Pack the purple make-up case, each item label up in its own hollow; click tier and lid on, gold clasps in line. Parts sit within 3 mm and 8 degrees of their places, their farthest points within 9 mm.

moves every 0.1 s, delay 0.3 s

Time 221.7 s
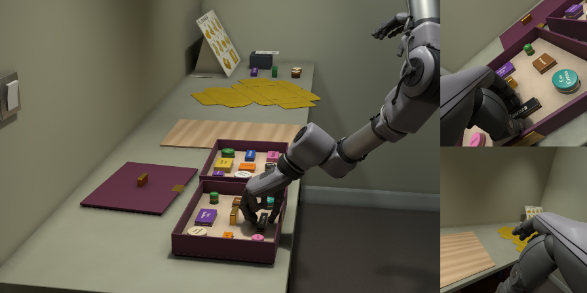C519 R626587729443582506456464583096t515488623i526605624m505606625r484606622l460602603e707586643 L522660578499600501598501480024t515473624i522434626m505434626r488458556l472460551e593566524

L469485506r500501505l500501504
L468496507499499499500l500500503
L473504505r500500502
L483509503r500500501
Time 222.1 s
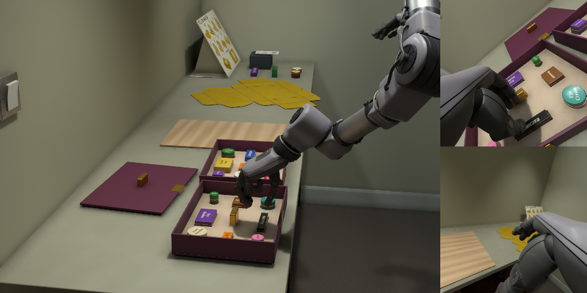C519 R627587729443582506456464583096t515488623i526605624m505606625r484606622l460602603e707586643 L518650578499600501598501480026t515474624i522432626m505433626r489459562l473462556e586560519

L491509502
hold
hold
hold
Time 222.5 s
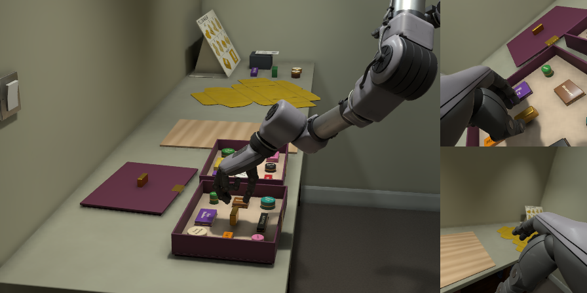C519 R626587729443582506457464583096t515488623i526605624m505606625r484606622l460602603e707586643 L506650581500600500598500481026t515474624i522432626m505432626r489460565l473462559e578562523

L500508499
L500516499
L500520500
L500519501t500499500i500503499m500503499
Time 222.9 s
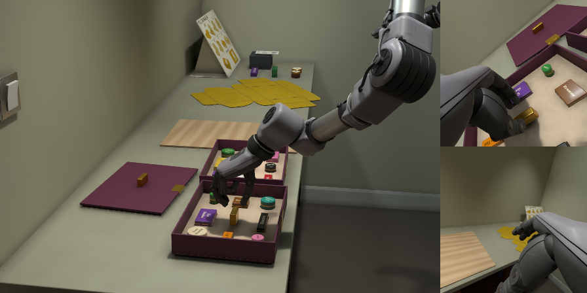C519 R626587729443582506456464583096t515488623i526605624m505606625r484606622l460602603e707586643 L506651581500600500598500481026t515474624i522432626m505432626r489460566l473462559e579563524

L500515500t500496500i499506499m500506499
L500510500m500506500
L500505500t500496500
Lt500498500i500499500m500501500
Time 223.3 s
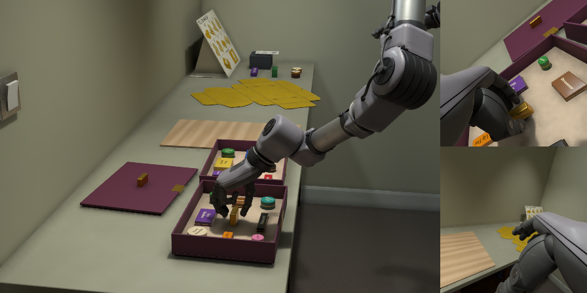C519 R626587729443582506456464583096t515488623i526605624m505606625r484606622l460602603e707586643 L506659581500600500598500481026t515474624i522433626m505433626r489460566l473462559e581568529

Lt501490497i500504499m500504498r500500499l500500499
Lt500499500i500501501m500502500r500500501l500500501
Lt500497501i500503501
Lt500497499i500501500m500503499r500500501l500500501
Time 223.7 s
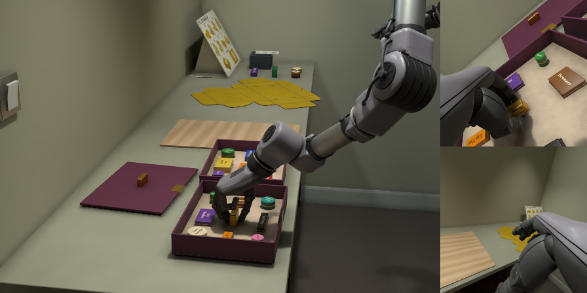C519 R626587729443582506456464583096t515488623i526605624m505606625r484606622l460602603e707586643 L506662581500600500598500481016t515469624i522438625m505438626r489460566l473462559e582570531

Lt502482494i499507497m500509496r500500497l500500498
Lt504470486i499513494m500514493
Lt504468485i499515494m500515492l500500497
Lt504468484i499516493m500517491r500500497l500500497
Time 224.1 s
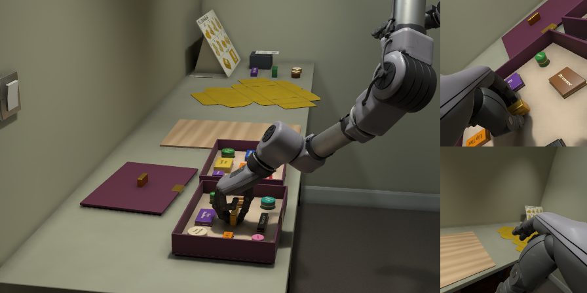C519 R626587729443582506456464583096t515488623i526605624m505606625r484606622l460602603e707586643 L506661581500600500598500481012t515467625i522439626m505440626r489460567l473462560e582570531

Li499516494r500500497
Ll500500498
Lt505469485r500500497l500500498
hold
